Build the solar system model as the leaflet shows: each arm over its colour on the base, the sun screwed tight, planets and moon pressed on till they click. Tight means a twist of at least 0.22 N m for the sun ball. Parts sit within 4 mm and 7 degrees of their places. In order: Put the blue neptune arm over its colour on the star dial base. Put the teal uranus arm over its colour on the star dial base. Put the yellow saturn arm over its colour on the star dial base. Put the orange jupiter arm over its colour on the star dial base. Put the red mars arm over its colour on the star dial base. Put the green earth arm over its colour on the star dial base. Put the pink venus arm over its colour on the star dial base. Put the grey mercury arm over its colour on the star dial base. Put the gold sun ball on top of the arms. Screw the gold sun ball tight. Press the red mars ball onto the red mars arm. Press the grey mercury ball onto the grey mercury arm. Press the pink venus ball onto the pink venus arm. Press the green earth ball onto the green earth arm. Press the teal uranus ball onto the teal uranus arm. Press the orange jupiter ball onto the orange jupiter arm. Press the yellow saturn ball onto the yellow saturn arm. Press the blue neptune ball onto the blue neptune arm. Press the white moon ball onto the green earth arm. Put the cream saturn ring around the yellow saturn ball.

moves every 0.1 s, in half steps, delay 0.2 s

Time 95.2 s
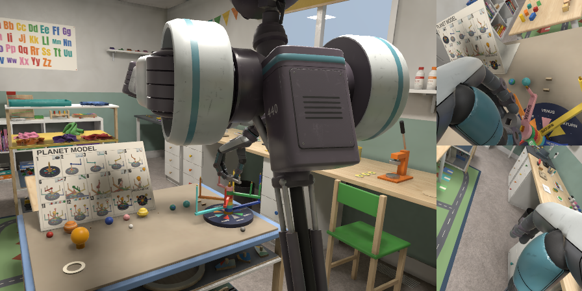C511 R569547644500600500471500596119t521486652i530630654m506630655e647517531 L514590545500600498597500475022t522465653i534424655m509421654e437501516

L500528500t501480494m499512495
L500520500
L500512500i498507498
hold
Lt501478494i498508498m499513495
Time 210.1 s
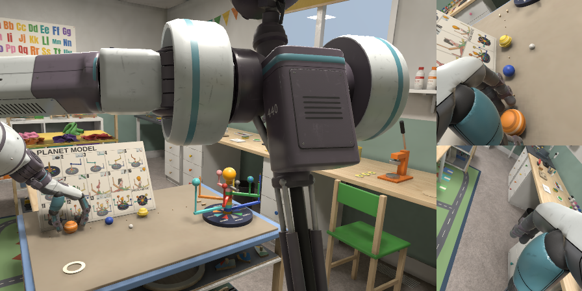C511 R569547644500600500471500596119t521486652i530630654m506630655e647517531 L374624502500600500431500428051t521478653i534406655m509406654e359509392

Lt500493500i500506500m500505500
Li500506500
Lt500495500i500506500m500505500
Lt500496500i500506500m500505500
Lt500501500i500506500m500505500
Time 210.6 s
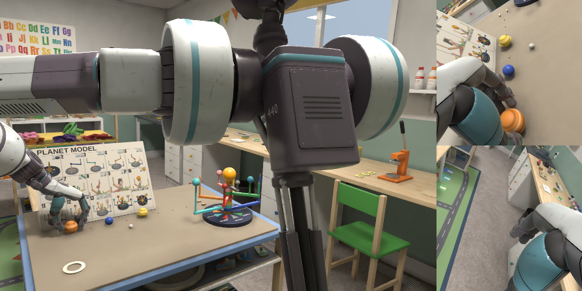C511 R569547644500600500471500596119t521486652i530630654m506630655e647517531 L374624502500600500431500428039t521471653i534412655m509411654e359509392

Li500503500m500505500
Li499501499m500505500
Lm500505500
Lt501497500i500503500m499500500
Lt501492499i500505499m500501499
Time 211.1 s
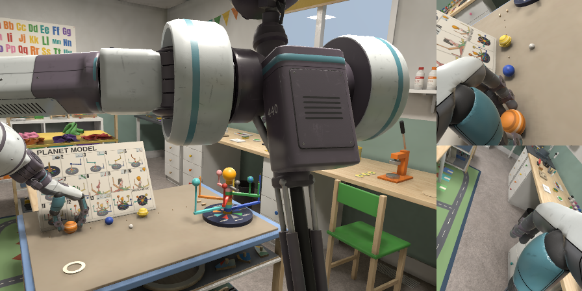C511 R569547644500600500471500596119t521486652i530630654m506630655e647517531 L374624502500600500431500428036t521473653i533416654m509417655e359509392

Lt501491499
Li499505499m500502499
Li499505499m500503499
hold
hold
L500482500
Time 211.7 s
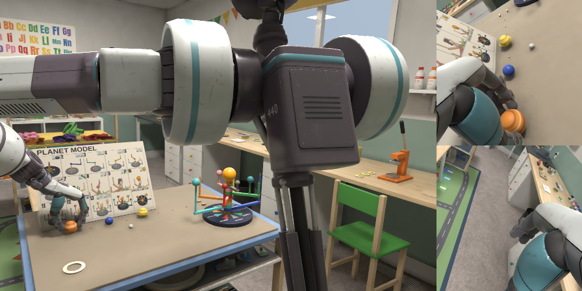C511 R569547644500600500471500596119t521486652i530630654m506630655e647517531 L374624502500600500431500428034t521471654i534417655m509417654e359509392

L506464502
L532448514
L565444529
L589442544
L602444550e497490531
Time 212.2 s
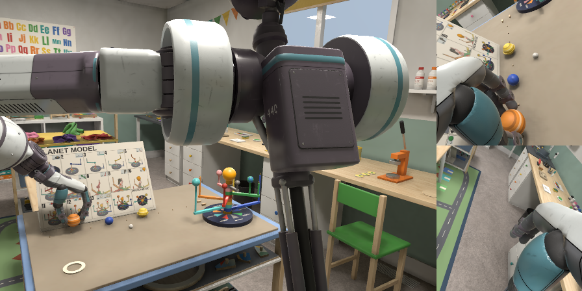C511 R569546644500600500471500596119t521486652i530630654m506630655e646517531 L381614505500600500431500428034t521471654i534417655m509417654e359507390

L607446550t500491498i499506499m500503499e496488544
L608444553t501490498m500504499
L609448551i499507499
L608446553t501490498
L611452552e502486575
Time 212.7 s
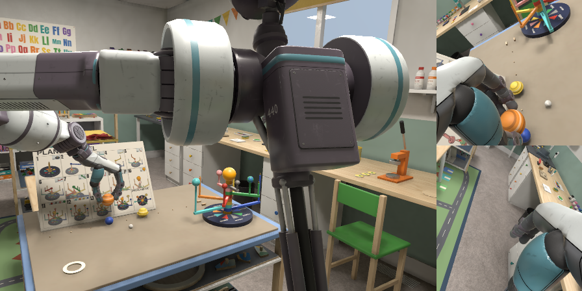C511 R569547644500600500471500596119t521486652i530630654m506630655e647517531 L408600519500600500431500428033t521471653i534418655m509417654e358505401

L612456554t501491498i499506498m500503499e505482586
L614462555500500500500e509480594
L614468555t502490498m500504499
L614472555t501493499i499505499m500502499
L615474556t501492499e529484611
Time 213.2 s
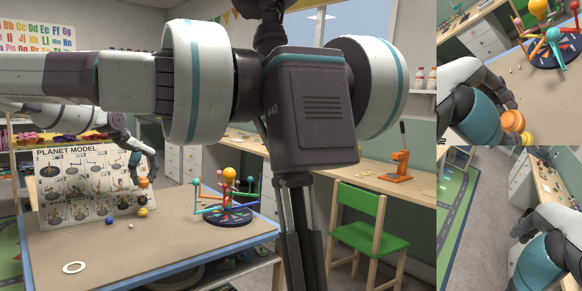C511 R569547644500600500471500596119t521486652i530630654m506630655e646517531 L438589533500600500431500428033t520471653i534418655m509417654e360501425

L616478555t501491499i499506499m500503499
L615478556t502490498
L612482554i499507498e545492607
L605482550t502490498e549488600
L581484540
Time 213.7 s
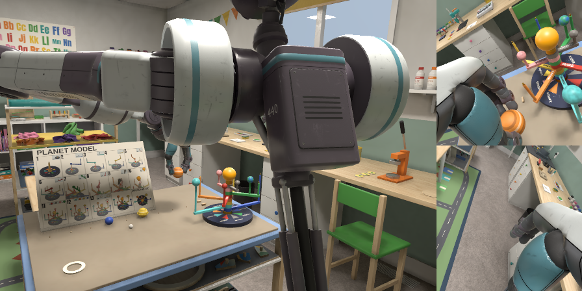C511 R569547644500600500471500596119t521486652i530630654m506630655e646517531 L468583548500600500431500428033t521471653i534418655m509417654e370498454

L554492525
L525496511
L507498504t501493499i499505499m500502500
hold
hold
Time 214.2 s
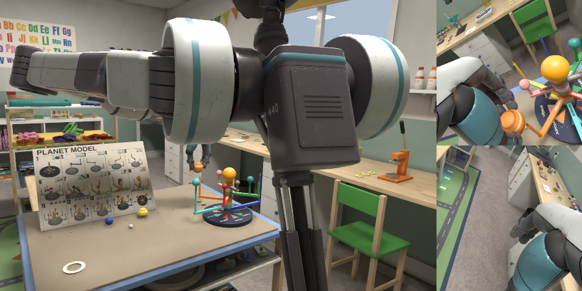C511 R569547644500600500471500596119t521486652i530630654m506630655e646516531 L481581554501600500431500428033t521471653i534418655m509417654e377497466

L509506492
L516512487
L515516489
L508514494
L503514497499500502500
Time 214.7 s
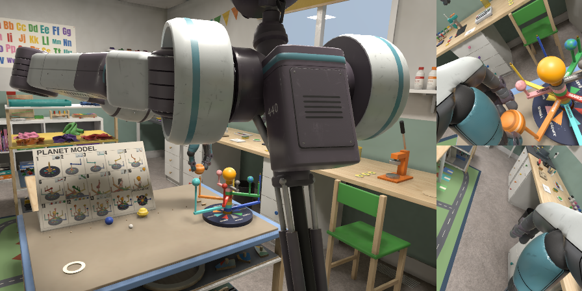C511 R569547644500600500471500596119t521486652i530630654m506630655e647516531 L484583552501600500431501428034t521471653i534418655m509417655e377498467

L501512498
hold
hold
hold
hold
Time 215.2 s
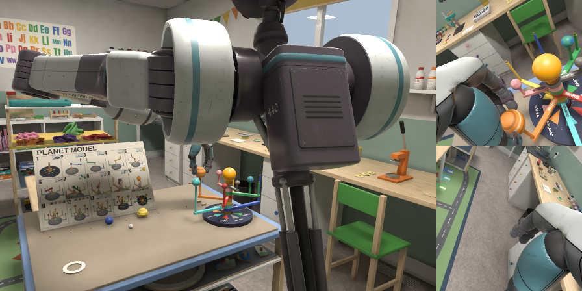C511 R569547645500600500471500596119t521486652i530630654m506630655e647516531 L484585552500600500431500428034t521471653i534418655m509417655e377499467

hold
Lt502491498i499507498m500504498
L499502502t502484497i499510498m499507498
L500506500t502479495i498512497m499509497
L498512499t502479495i498512497
L498518499t502476494i498514496m500509496
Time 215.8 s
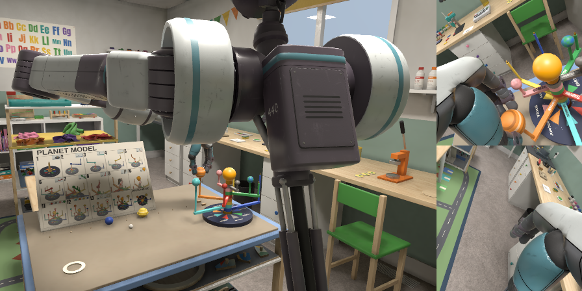C511 R569547644500600500471500596119t521486652i530630654m506630655e647516531 L484585552500600500431500428032t521471653i534418655m509418654e377499468

L498522499t503473493i498515495m500510496
L498522499t504471492i498516495m500512496
Lt503469491m499513495
L498514499e500498503
L498506499m499512496
